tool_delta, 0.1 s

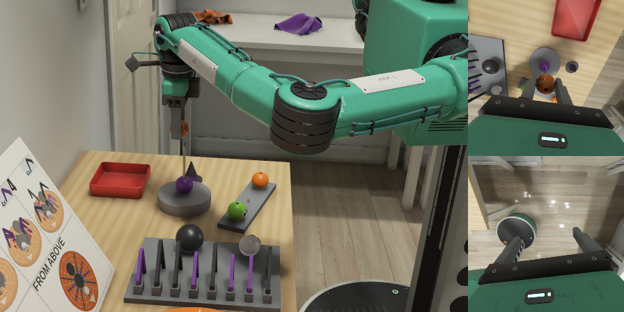R 38 338 1824, 0 100 0, -14 0 99, 110. L -99 513 1188, 1 100 0, 7 0 100, 38. Base. Camera 1493, 2 43 90, 100 -4 0

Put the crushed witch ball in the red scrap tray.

R500500500 L538514503500500500494 B500500500
